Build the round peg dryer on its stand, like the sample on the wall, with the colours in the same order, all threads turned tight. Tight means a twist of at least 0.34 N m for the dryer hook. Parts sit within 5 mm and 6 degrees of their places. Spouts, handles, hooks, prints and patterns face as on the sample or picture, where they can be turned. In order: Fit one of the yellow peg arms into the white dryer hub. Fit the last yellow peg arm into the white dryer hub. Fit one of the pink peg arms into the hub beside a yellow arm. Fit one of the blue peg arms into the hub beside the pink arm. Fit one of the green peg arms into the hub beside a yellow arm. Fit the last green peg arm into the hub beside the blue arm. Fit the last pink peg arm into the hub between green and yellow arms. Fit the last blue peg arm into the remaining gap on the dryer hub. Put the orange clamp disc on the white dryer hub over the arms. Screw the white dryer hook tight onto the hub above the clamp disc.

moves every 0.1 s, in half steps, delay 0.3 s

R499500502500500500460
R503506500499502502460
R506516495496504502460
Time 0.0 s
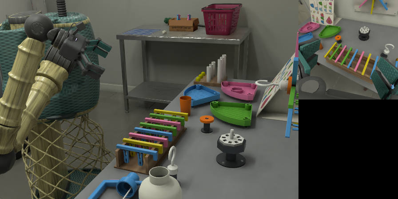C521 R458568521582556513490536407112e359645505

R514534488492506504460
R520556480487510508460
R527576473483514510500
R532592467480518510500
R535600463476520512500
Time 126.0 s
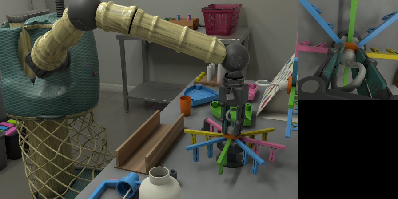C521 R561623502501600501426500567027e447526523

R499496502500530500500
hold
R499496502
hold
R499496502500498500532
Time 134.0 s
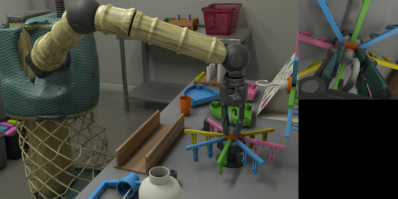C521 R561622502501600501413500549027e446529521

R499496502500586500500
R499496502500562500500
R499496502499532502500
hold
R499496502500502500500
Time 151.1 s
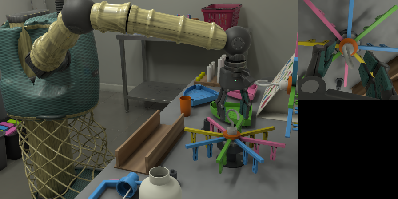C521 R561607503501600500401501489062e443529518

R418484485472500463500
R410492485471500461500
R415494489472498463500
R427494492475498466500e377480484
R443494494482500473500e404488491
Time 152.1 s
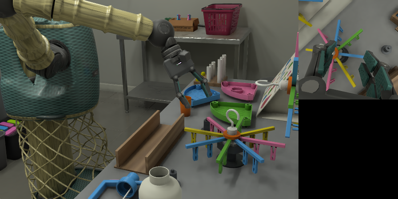C521 R531594497546582467411542481062e389513508

hold
hold
hold
R502502501
hold
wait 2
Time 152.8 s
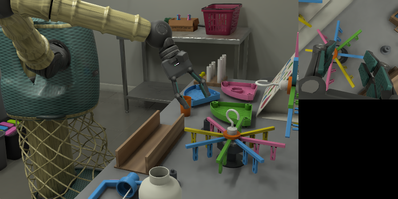C521 R530594497546582466411542481062e387513508

hold
hold
hold
hold
hold
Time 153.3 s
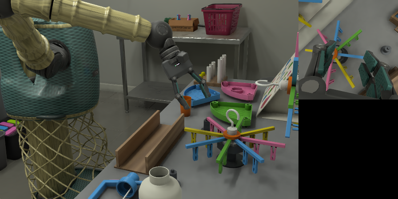C521 R530594496546582466411542481062e388513508

hold
hold
hold
hold
hold
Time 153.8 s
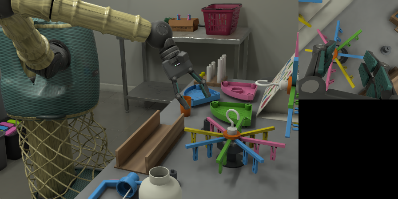C521 R530594496546582466411542481062e388513508

done
